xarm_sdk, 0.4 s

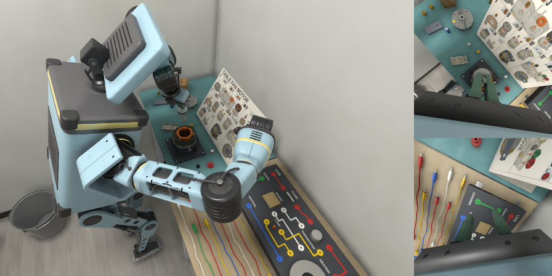R 496 -356 1013, -1 -1 -100, 86 52 -1, 42. L 372 -5 1106, 36 21 -91, 51 -86 0, 7. Base. Camera 50 -741 1794, 35 56 -75, 86 -50 3
right.set_servo_cartesian([496.4, -355.6, 1013.2, -179.3, 0.1, 121.1])
right.set_gripper_position(322)
left.set_servo_cartesian([371.7, -4.7, 1105.5, -180.0, -24.3, 30.5])
left.set_gripper_position(58)
base.move(0.0, 0.0, 0.0)

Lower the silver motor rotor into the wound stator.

right.set_servo_cartesian([496.5, -355.3, 1012.6, -179.3, 0.1, 121.1])
left.set_servo_cartesian([360.4, -30.7, 1078.6, -180.1, -24.1, 22.5])
left.set_gripper_position(0)
base.move(0.0, 0.2, 0.0)
